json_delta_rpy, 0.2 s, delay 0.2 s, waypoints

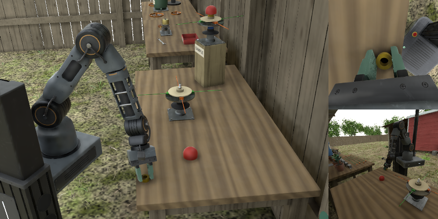R 116 -341 22, -31 -31 -90, -71 71 0, 31. Base. Camera -745 -894 848, 77 42 -48, 45 -89 -4

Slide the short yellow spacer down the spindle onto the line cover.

{"arm": {"position": {"x": 2.8, "y": -0.2, "z": 29.2}, "rotation": {"roll": -0.1, "pitch": -0.1, "yaw": 0.0}, "grip": 0.00}}
